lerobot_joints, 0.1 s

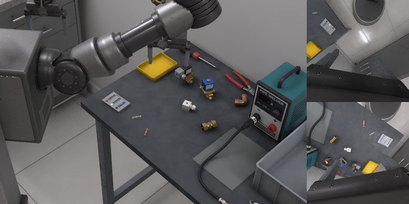R joints -21 121 9 120 -62 18 132, 379 -507 257, 0 0 -100, 0 100 0, 110. L joints 131 -15 -120 92 -46 38 -159, 450 -83 300, 0 0 -100, 0 100 0, 110. Torso joints 831. Camera -928 -554 1360, 71 5 -71, 9 -100 2
{"right_j1.pos": -20.8, "right_j2.pos": 121.1, "right_j3.pos": 8.5, "right_j4.pos": 119.9, "right_j5.pos": -62.3, "right_j6.pos": 17.7, "right_j7.pos": 132.4, "right_grip.pos": 100, "left_j1.pos": 130.5, "left_j2.pos": -15.1, "left_j3.pos": -120.0, "left_j4.pos": 91.8, "left_j5.pos": -46.4, "left_j6.pos": 37.6, "left_j7.pos": -158.8, "left_grip.pos": 100, "t1.pos": 831.5}

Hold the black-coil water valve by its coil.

{"right_j1.pos": -20.8, "right_j2.pos": 121.1, "right_j3.pos": 8.5, "right_j4.pos": 119.8, "right_j5.pos": -62.3, "right_j6.pos": 17.7, "right_j7.pos": 132.3, "right_grip.pos": 100, "left_j1.pos": 130.5, "left_j2.pos": -15.2, "left_j3.pos": -120.0, "left_j4.pos": 91.7, "left_j5.pos": -46.4, "left_j6.pos": 37.7, "left_j7.pos": -158.8, "left_grip.pos": 100, "t1.pos": 831.5}
